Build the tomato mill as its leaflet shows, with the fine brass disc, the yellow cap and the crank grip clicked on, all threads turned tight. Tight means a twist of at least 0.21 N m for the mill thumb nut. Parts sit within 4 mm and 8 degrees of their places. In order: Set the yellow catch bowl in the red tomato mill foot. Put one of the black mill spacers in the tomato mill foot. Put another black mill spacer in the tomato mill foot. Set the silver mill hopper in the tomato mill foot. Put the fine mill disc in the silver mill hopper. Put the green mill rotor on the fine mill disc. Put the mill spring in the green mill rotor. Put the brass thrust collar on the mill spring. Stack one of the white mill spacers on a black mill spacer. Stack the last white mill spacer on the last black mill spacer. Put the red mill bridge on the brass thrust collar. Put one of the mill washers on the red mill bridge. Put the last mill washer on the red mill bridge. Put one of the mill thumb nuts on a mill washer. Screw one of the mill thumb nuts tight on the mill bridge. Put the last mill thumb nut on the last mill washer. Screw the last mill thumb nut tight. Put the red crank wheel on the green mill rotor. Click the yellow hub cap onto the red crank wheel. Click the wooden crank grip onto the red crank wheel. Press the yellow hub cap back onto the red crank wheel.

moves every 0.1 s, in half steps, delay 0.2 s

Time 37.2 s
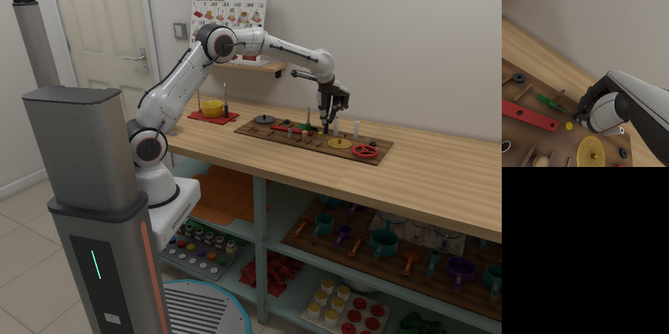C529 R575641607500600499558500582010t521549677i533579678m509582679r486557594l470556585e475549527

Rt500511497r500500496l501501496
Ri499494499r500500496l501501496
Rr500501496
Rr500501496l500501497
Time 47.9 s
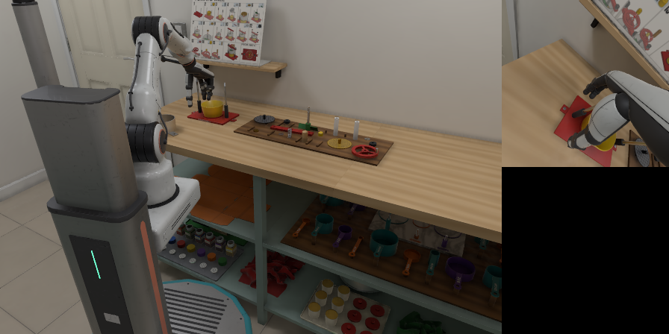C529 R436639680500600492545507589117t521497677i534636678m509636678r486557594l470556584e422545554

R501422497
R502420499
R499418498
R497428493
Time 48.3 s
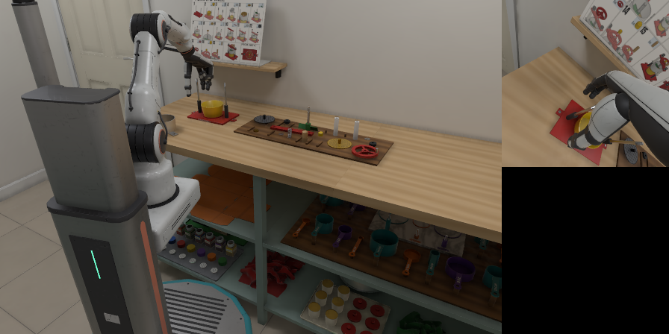C529 R436625680500600493545506589117t521497677i534636678m509636678r486557594l470556584e422543552

R492438486
R486452478
R480464469501500502500
R474480459
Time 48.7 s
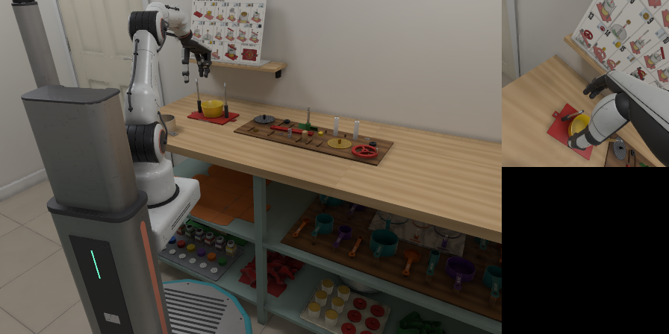C529 R435610679500600493545506589117t521497677i534636678m509636678r486557594l470556584e421541549

R468496450502502499500
R461512445
R458524442502500499500
R460536441502500499500
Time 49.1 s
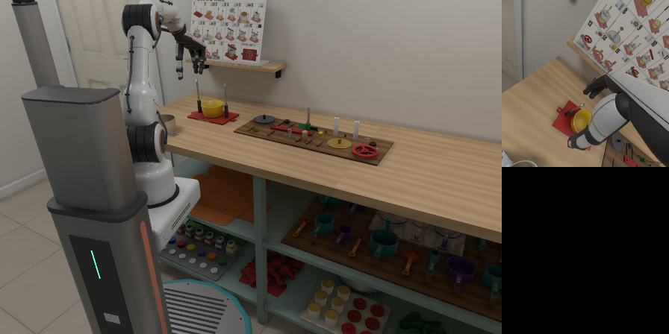C529 R429606671500600494545505589117t521497677i534636678m509636678r486557594l470556584e419535541

R460540441503502501500
R461544443
R461544445502500499500
R464546446
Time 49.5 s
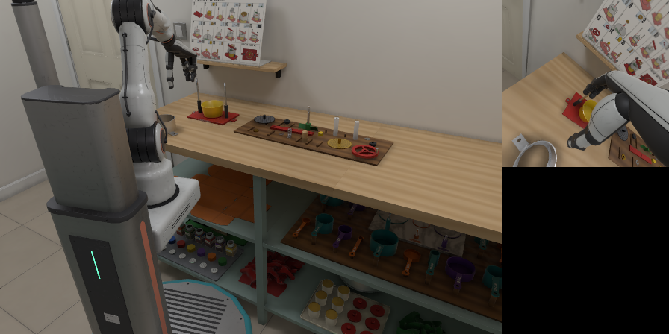C529 R420613659500600497546503589117t521497677i534636678m509636678r486557594l470556584e417529529

R463546444500502500500
R463546444500502500500
R463546444
R467544447501500502500
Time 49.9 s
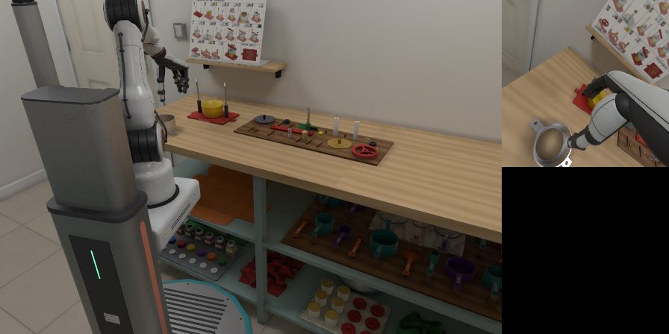C529 R412623648501600498547501588118t521497677i534636678m509636678r486557594l470556584e416526521

R468542450501500502500
R477534460500500500500
R484528472
R492518486
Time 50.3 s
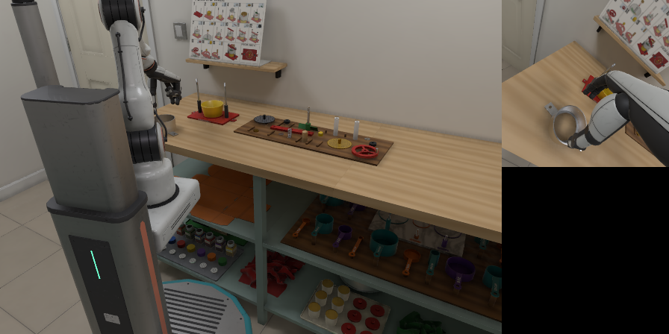C529 R404633637501600500547500588118t521497677i534636678m509636678r486557594l470556584e415525516

R500508494
R501500497
hold
hold
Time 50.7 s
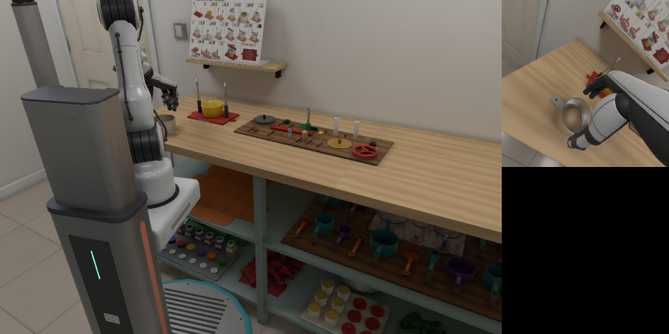C529 R402638634501600500547500588118t521497677i534636678m509636678r486557594l470556584e414525515

hold
R502510499502502499500
R502524499
R502532499
R502532499
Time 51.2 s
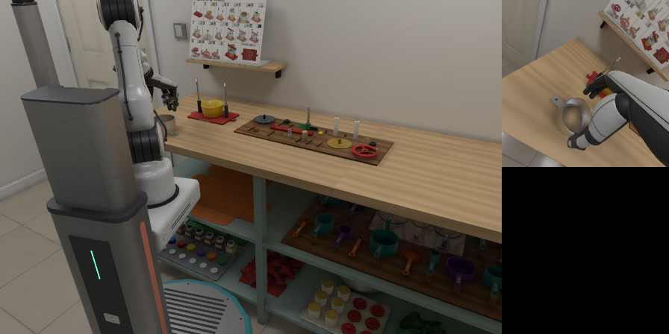C529 R402638634501600500547500588118t521497677i534636678m509636678r486557594l470556584e414525515

R503530497
R501522497
R501512497
hold
